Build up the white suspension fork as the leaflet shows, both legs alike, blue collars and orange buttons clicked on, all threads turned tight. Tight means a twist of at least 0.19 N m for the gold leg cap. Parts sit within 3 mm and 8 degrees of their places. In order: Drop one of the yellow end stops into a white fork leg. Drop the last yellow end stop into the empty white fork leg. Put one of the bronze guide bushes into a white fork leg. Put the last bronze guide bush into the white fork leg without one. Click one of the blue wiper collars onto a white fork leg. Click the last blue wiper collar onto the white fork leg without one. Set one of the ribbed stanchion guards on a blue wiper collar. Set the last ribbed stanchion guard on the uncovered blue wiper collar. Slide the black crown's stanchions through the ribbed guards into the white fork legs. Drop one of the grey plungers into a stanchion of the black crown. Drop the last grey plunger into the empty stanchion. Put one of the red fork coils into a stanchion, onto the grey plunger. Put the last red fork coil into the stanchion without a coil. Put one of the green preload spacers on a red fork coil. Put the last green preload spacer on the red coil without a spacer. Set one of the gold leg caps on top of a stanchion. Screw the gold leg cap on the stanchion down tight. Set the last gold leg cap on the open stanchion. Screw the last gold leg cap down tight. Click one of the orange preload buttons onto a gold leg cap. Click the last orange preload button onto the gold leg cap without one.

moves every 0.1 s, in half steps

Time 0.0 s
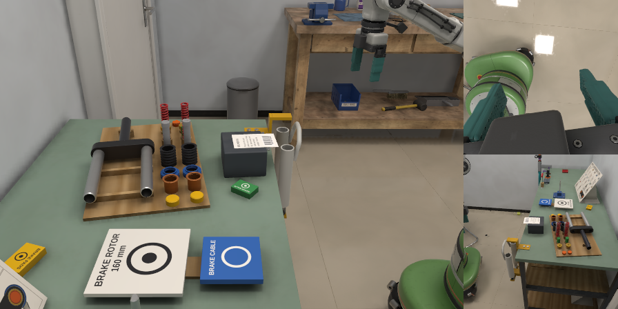C529 R603591547500600500472500596094e681567534

hold
R500496500
R500484500e500484500
R500470500e500470500
R500456500e500458500
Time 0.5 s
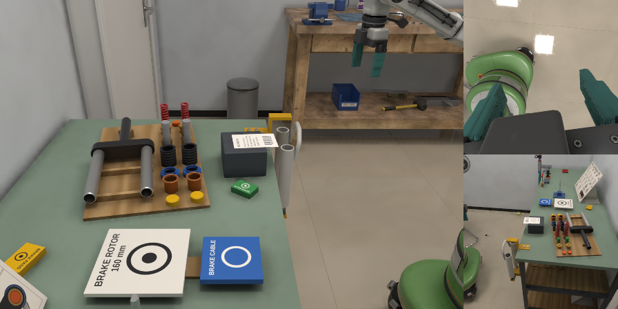C529 R603587547500600500472500596094e681563535

R500448500e500452503
R500448500e500450503
R500456500e500456500
R500456500e500458500
R500458500e500458500
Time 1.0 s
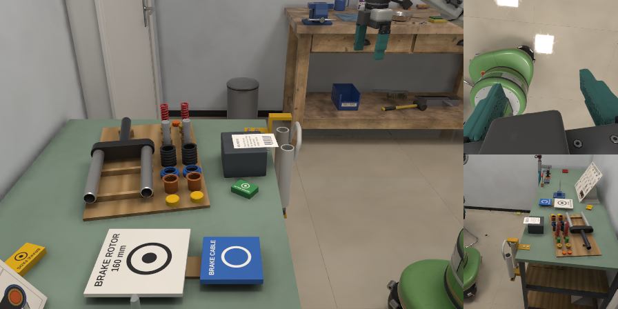C529 R603574547500600500472500596094e681551535

R500458500e500458500
R500460500e502458499
R500458500e502458499
R500458500e502460499
R500466500e500466497
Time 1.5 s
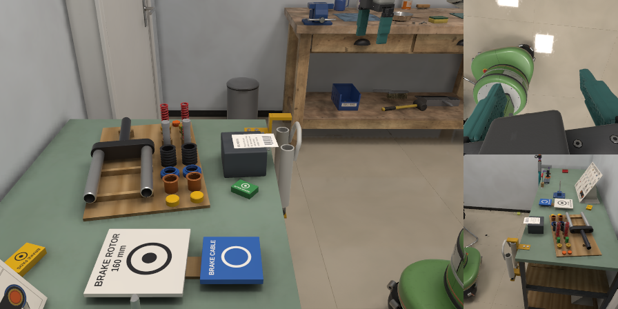C529 R603563547499600500472500596094e681539535

R502482499e502478496
R502494499
R500498500
hold
hold
hold
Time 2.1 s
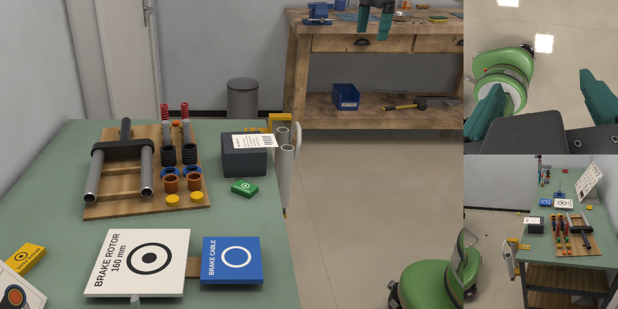C529 R603561547500600500472500596094e681537535

R481504506507500505500
R459512514513500512500
R442518519519500518500
R433518524521500521500
R429518525524500522500
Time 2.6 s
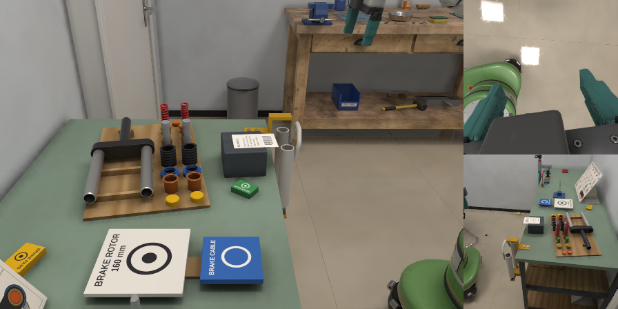C529 R592565551488599512472485595094e677541534

R430518523524500522500
R442516519521500519500e478534490
R456512514516500515500e477540486
R475506508e484530488
R491502502503500503500
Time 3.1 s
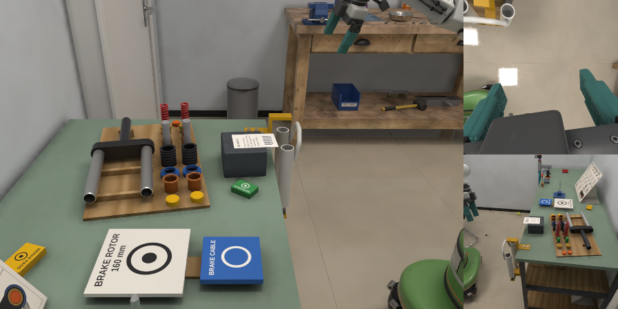C529 R578568555474593527476467591094e671550532

hold
hold
R500498500
R497498503501502502500
R491498511502508509500e503498500
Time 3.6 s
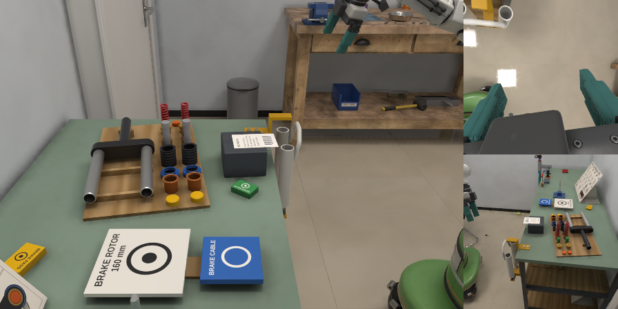C529 R577568556473592528477466591094e671550532

R482496519504518517500e508496501
R474492528507526526500e513494499
R465486536509532535500e514494498
R460480543508534543500e519492497
R457474542509534550500e523490496
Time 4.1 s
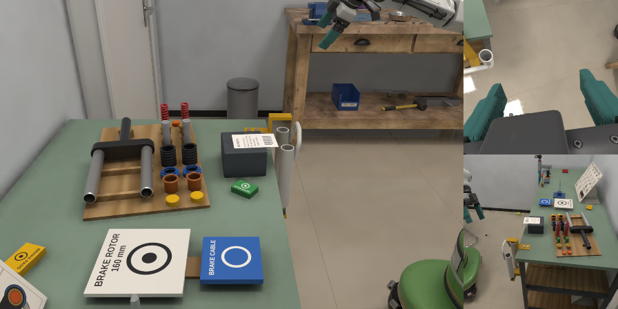C529 R569565565457579543514459590094e674548532

R456468538507530554500e524490495
R455464528506524559500e526490493
R458464518503518558500e529490494
R460464506499510557500e526490493
R465468493498502552500e528490492
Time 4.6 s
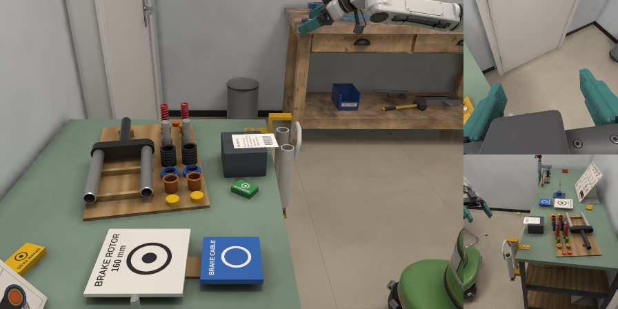C529 R558556570432550554547474584094e680545531

R470474481497496545500e525490492
R476482473495490536500e522492492
R482488470492488528500e519492494
R486494472491490521500e515494495
R490498479493492514500e509496498
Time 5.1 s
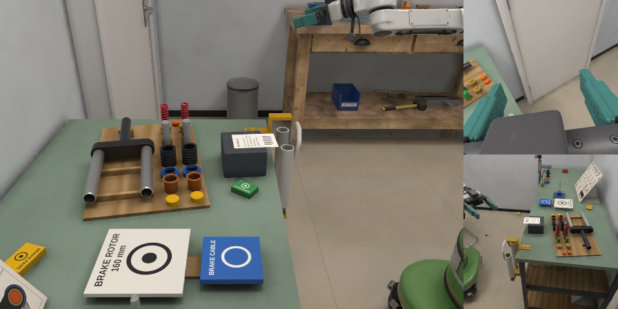C529 R553553563418533546546491588094e685543530

R496498490498496507500e506498498
hold
hold
hold
R482502473501506510500e474572470
R464502444502514517500e445630439
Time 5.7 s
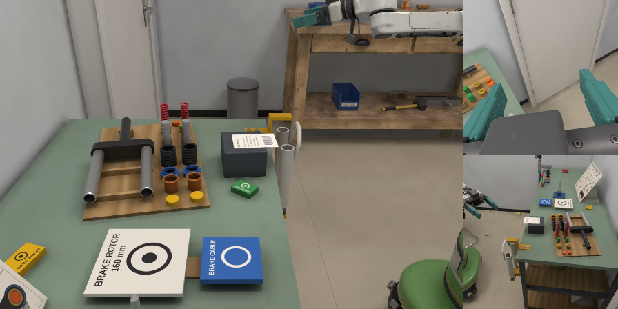C529 R551553560416528546546495589094e684548527

R452502423503520524500e417652416
R448498415504522529500
R444502411504524529500
R443502409504526529500e393610370
R445502410505526530500e396588365
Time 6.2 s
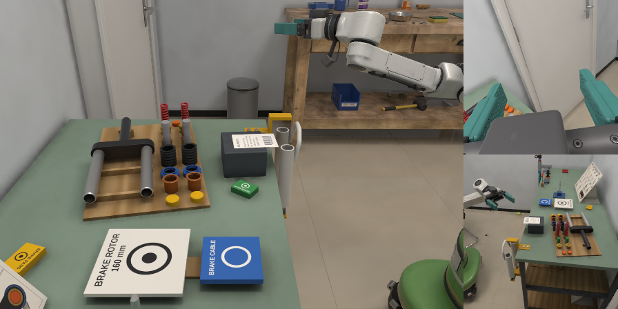C529 R537553538423508563563506577094e658583500

R447500408505524530500e404566361
R447502408503524531500e409548364
R447500411502524530500e412528362
R444502427501522523500e410514350
R444504445499520517500e410496353
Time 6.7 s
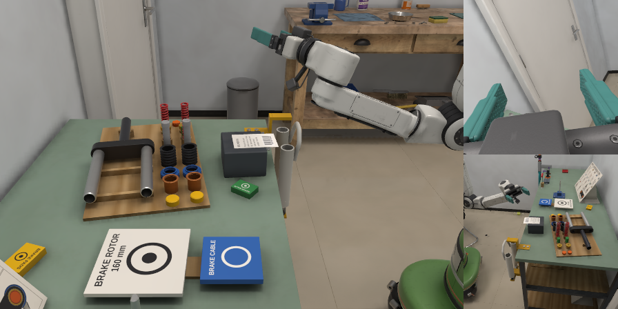C529 R523553515439488578575522562094e634594461

R439506460492518512500e406480373
R424502486484518506500e386462393
R410502506477518498500
R403502523472516495500
R404502530468516491500
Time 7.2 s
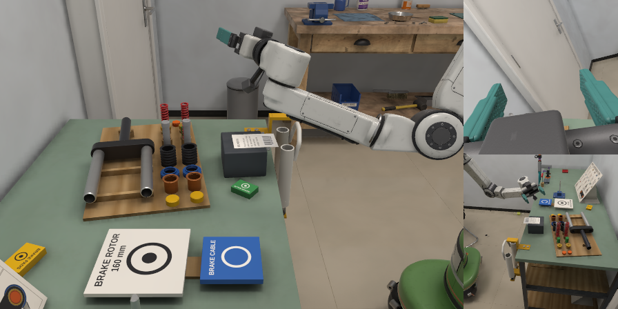C529 R502555512454500589584534543094e602582433

R418498537467514489500
R438494541465512490500
R470486547464510489500
R499480551463508487500e423408482
R524474556463506487500
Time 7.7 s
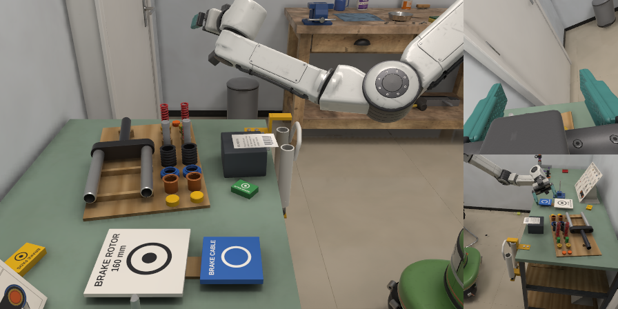C529 R488552524466532589591535522094e573557427

R540470555463504487500
R552474545463504487500
R559484525464504489500
R568502496464504489500
R577518470463504487500e489446469
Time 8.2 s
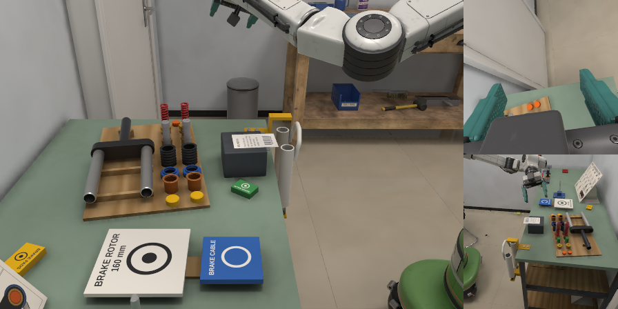C529 R502547533474563574595530508094e562537425

R583528449464504489500e502456456
R587536438464504489500e509466455
R589540431463506487500e510468457
R590538430463506487500
R590538430464506489500
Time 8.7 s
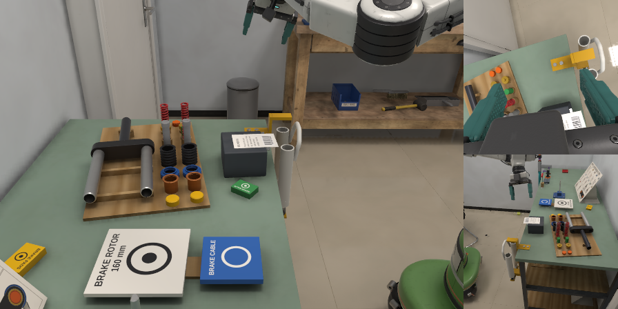C529 R525556517484586549598521496094e563527414

R591536431464506489500
R590536430461504489500
R590536430461504489500e503470482
R590536430463506487500e501458483
R590534433463506487500e498460489
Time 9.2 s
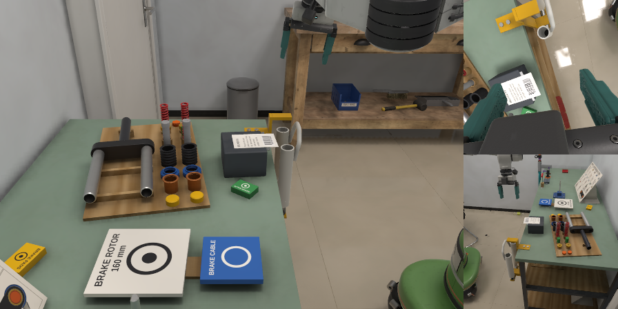C529 R549566498493598518599509487094e565519407

R576528442470504489500e499472496
R559522455477502491500
R535512473486502493500
hold
hold
